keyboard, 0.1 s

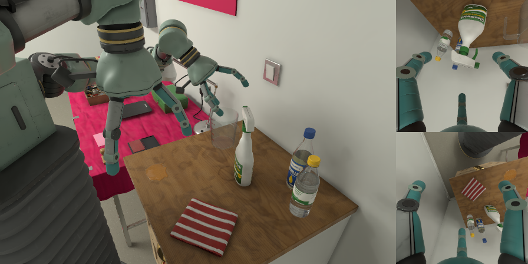R -105 250 360, 0 100 0, 30 0 95, 142, tips 0 -82 147, 71 41 147, -71 41 147. L 80 360 707, 65 74 -17, -39 53 76, 125, tips 0 71 147, 61 -35 147, -61 -35 147. Camera 675, -1 56 83, 100 2 0

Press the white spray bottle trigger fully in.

L> d7 f7
